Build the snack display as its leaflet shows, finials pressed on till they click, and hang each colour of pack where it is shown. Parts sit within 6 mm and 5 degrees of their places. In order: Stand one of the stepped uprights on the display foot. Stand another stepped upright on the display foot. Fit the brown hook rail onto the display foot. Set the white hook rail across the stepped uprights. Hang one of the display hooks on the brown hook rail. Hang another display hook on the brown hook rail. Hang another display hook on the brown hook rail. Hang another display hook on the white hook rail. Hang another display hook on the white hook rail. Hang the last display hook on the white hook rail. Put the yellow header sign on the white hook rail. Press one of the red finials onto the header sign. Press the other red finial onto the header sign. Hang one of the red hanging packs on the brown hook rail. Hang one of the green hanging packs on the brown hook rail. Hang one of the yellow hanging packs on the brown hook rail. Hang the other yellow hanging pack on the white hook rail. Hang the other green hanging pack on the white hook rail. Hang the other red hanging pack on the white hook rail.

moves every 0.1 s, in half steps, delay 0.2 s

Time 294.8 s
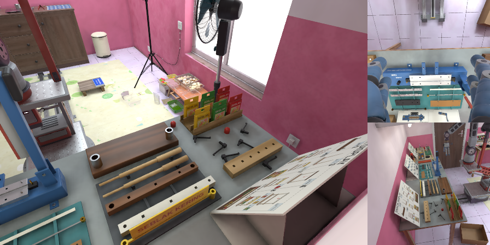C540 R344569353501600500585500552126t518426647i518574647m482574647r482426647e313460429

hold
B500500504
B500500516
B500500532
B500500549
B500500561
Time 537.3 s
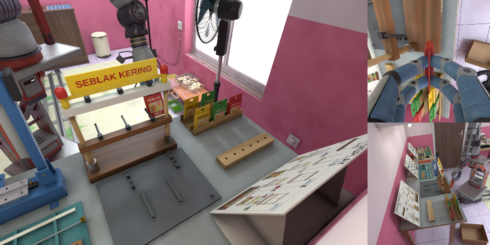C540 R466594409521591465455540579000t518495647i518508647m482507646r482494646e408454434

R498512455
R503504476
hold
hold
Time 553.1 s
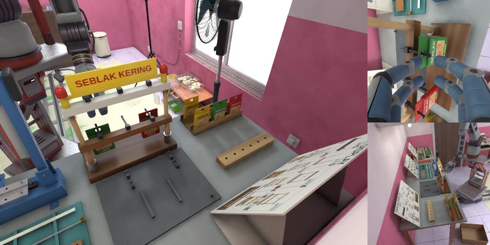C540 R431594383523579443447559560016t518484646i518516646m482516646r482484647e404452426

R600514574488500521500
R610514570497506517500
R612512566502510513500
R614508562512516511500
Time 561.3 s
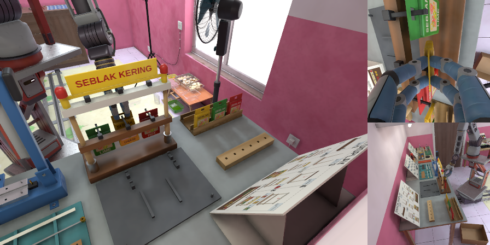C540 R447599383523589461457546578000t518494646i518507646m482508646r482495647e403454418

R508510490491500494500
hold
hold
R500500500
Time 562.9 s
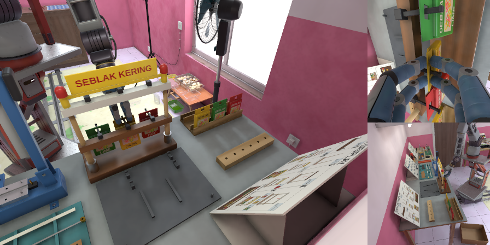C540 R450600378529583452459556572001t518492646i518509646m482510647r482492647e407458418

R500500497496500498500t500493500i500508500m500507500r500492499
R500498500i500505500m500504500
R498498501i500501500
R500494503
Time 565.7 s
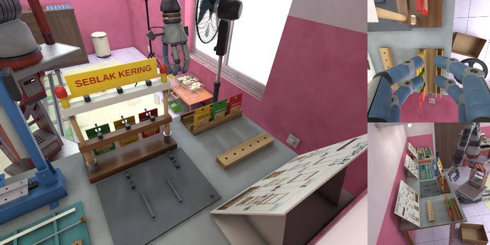C540 R493573416509599486449516585016t518484646i518516646m482516647r482484646e411457435

R503506498e503504498
R505518497e511512495
R507534495e514520492
R504544499e518524490
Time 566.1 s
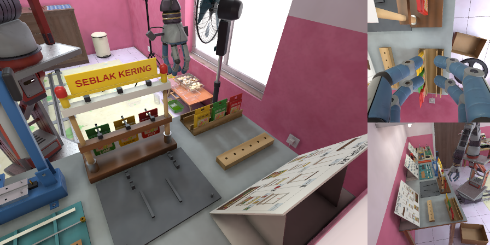C540 R493574416509599486449516585016t518484646i518516646m482516647r482484646e412458434

R504556499e520530491
R500554500e519530492
R498548501e514528492
R500546500e511528492
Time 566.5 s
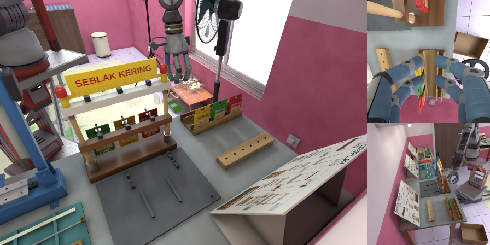C540 R494584415509599486449516585016t518484646i518516646m482516647r482484646e416464432

R498546501e511530492
R498548501e511532492
R498546501e510532493
R498548501e510534493
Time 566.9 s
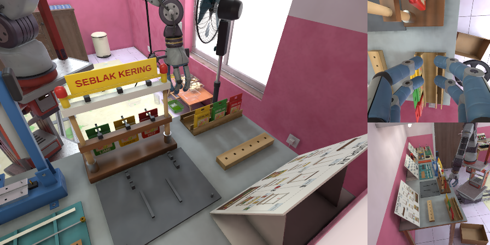C540 R494593415509599486449516585016t518484646i518516646m482516647r482484646e418470431

R497546502e508534494
R497548502e508534494
R496546501e507534495
R497538500e502532496
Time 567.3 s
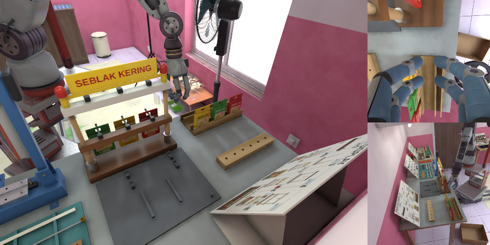C540 R494603415509599486449516585016t518484646i518516646m482516647r482484646e420477430

R496528501e498526497
R497514502
hold
hold
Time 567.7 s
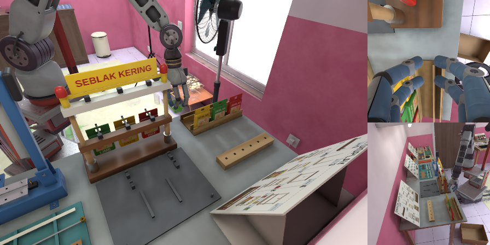C540 R493610416509599486449516585016t518484646i518516646m482516647r482484646e420482429

hold
hold
R520484493504500502500
R540468487507500503500
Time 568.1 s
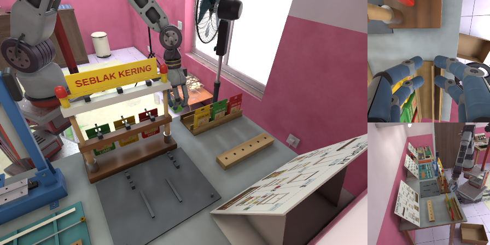C540 R493610416509599486449516585016t518484646i518516646m482516647r482484646e420482430

R562458481511500505500
R573462483512498506500
R581476483513498508500
R577488485513500508500
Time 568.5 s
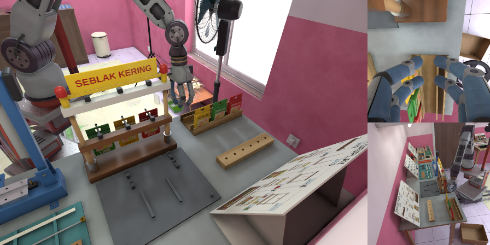C540 R502604413506599491449511585016t518484646i518516646m482516647r482484646e424485427

R566506486512500506500
R554514489508500504500
R531514493
hold
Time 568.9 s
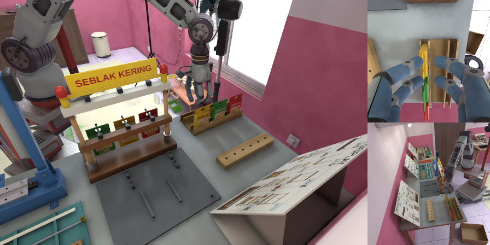C540 R516602411501600500448501585016t518484646i518516646m482516647r482484646e434496423

hold
hold
R500514500
R500526500
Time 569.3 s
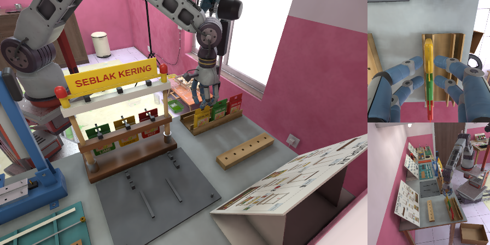C540 R518603410501600501448500585016t518484646i518516646m482516647r482484646e435497422

R498536501
R498530501
R500520500
hold
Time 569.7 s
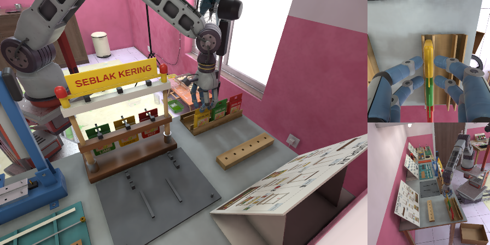C540 R518609410501600501448500585016t518484646i518516646m482516647r482484646e437499422

hold
Rt500501500m500498500r500501500
Rt500505500i500496500m500495500r500504500
hold
Rt500505500m500495500r500504500
Rt500505500i500496500m500495500r500504500
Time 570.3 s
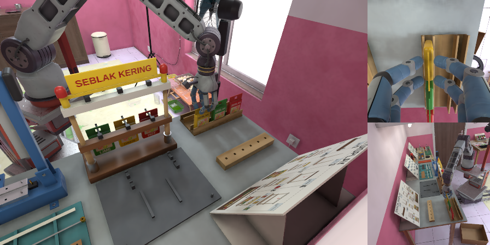C540 R518610410501600501448500585011t518487646i518514646m482514647r482486646e437500422

Rt500505500i500496500m500495500r500504500
Rt500505500i500496500m500495500r500504500
Rt500504500i500496500m500495500r500504500
Rt500500499i500496500m500499499r500504500
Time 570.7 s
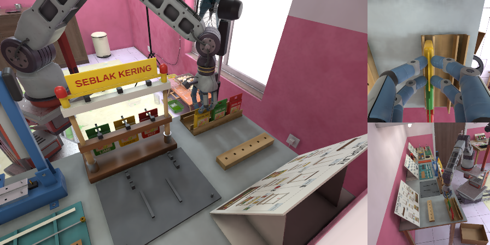C540 R518610410501600501448500585001t518493647i518510646m482508647r482490646e437500422

Rt500502499i500499500m500497499r500502500
Rt500505498i500495498m500492497r500505498
Rt500509496i500490495m500487494r500509495
Rt500511495i500487493m500485492r500513493
Rm500485493r500512494
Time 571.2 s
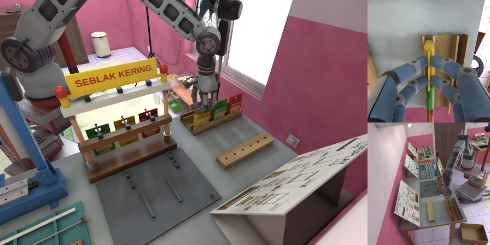C540 R518610410501600501448500585000t518494647i518508646m482507647r482493646e437500422

hold
Ri500488495m500486494
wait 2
R500480500
R497460500
R487438499
R473430499
R450424498499500498500
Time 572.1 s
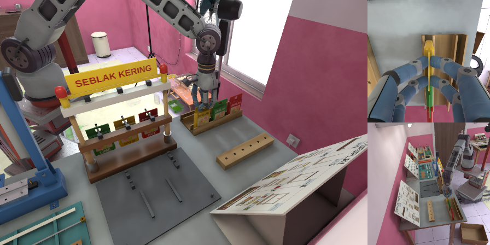C540 R518605410501600501448500585000t518494646i518508646m482506647r482493646e434496422

R430424498496500498500
R408428498496500498500
R393432501496502498500
R385434500494502499500
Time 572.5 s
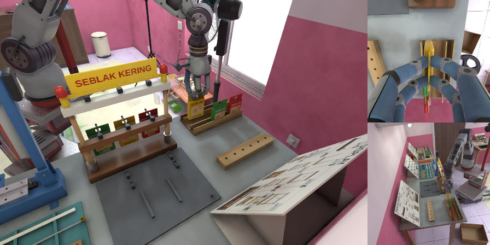C540 R507590410503600499448502585000t518494646i518508646m482506647r482493646e420483424

R385434500494500499500
R386438497493500497500
R384438495493500497500
R384442488493500497500
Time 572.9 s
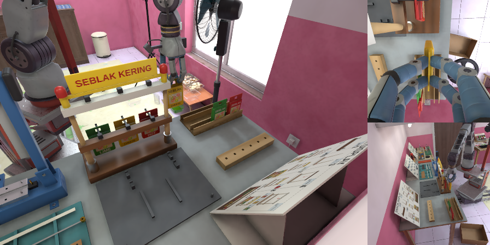C540 R484577410505600496448506585000t518494646i518508646m482506647r482493646e396469427

R387448478494500499500
R389460463494500499500
R392472451494502499500
R395486434493502497500
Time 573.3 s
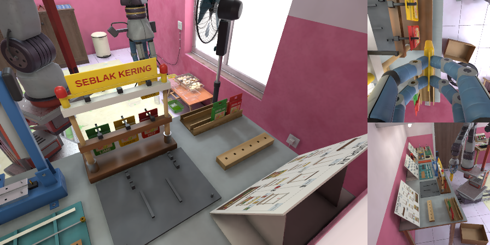C540 R461566407508599491449511585000t518494646i518508646m482506647r482493646e371461431

R399498424493500497500
R404506418493500497500
R412510420493500497500
R430510424494500499500
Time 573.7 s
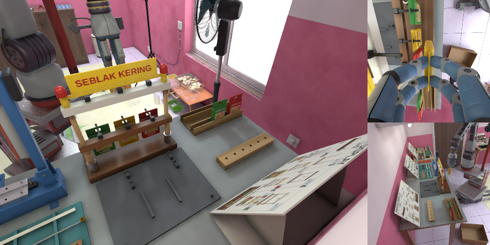C540 R440564393510599487450516585000t518494646i518508646m482506647r482493646e355460435

R449508433494500499500
R475504447
R491502460
R501502477
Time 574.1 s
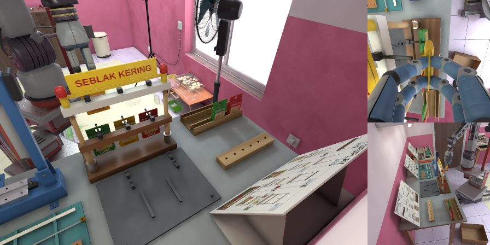C540 R427566379512598484450520584000t518494646i518508646m482506647r482493646e352460437

Rt500509496i500487493
hold
R500498500498500501500
hold
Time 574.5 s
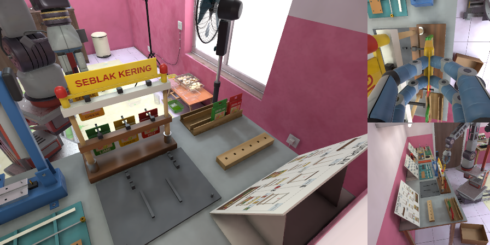C540 R427566375512598483450520584000t518494646i518508646m482506647r482493646e354460436

hold
hold
R500502503500496500500
R501502504498494501500
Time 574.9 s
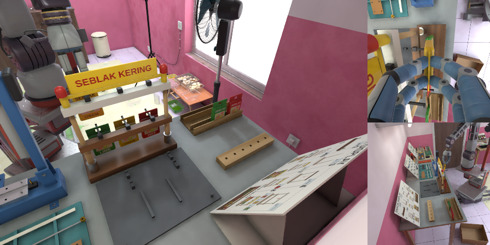C540 R427566375511598483450521584000t518494646i518508646m482506647r482493646e354460436

R504500499498494501500
R506500491
R507498485499500498500
R507496485498500497500
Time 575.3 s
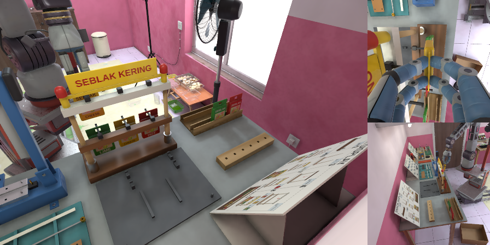C540 R428566375511598482447521582000t518494646i518508646m482506647r482493646e354460436

R510496486495500496500
R510500486493500497500
R508506487493500497500
R506510491495500496500
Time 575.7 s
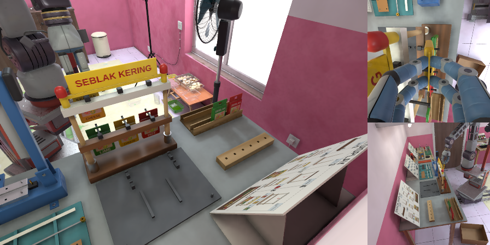C540 R429565371513597480448524582000t518494646i518508646m482506647r482493646e355460435

R504508495
hold
hold
hold
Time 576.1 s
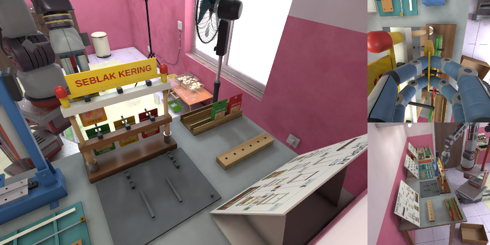C540 R430567370515596477448527581000t518494646i518508646m482506647r482493646e356460435

R500500497497500500500t500505498i500493497m500493497r500506497
R502500496496502498500t500499500i500499500m500499500r500501500
R504500495493502497500i500501500m500501500r500499500
R504500492492502496500
R505500489491502494500t500500499i500501499m500501499r500499499
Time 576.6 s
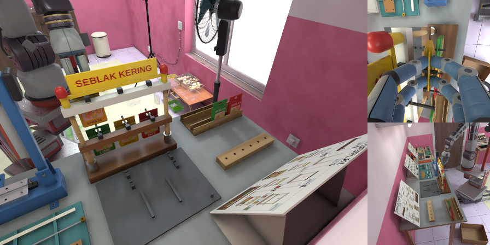C540 R431567369516596475449530581000t518493647i518509646m482507647r482491647e355460435

R505500489490504492500t500499500i500501500m500501500
R504500492489502495500t500495500i500505500m500505500r500495500
R505500494492502496500t500491500i500508500m500509500r500493500
R502498496t500493500m500507500
